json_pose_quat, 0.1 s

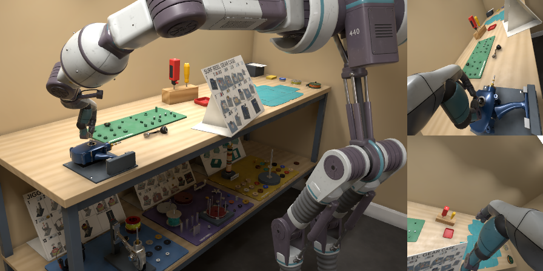R 597 68 567, 0 0 -100, 100 0 0, 119, tips 21 -14 152, 30 130 154, 6 130 155. L 311 802 98, 3 0 -100, -90 43 -3, 3, tips 24 -40 134, 27 -72 135, 8 -55 83. Base. Camera -923 989 584, 83 -42 -37, -44 -90 3
{"right": {"position": [0.597, 0.068, 0.567], "rotation": [0.001, 0.708, 0.707, 0.001], "gripper": 0.119, "thumb": [0.021, -0.014, 0.152], "index": [0.030, 0.130, 0.154], "middle": [0.006, 0.130, 0.155]}, "left": {"position": [0.311, 0.802, 0.098], "rotation": [0.012, -0.536, 0.844, -0.009], "gripper": 0.003, "thumb": [0.024, -0.040, 0.134], "index": [0.027, -0.072, 0.135], "middle": [0.008, -0.055, 0.083]}, "base": [0.000, 0.000, 0.000]}

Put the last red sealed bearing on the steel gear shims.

{"left": {"position": [0.313, 0.800, 0.093], "rotation": [0.012, -0.532, 0.846, -0.009], "gripper": 0.000, "thumb": [0.025, -0.044, 0.132], "index": [0.027, -0.069, 0.134]}}
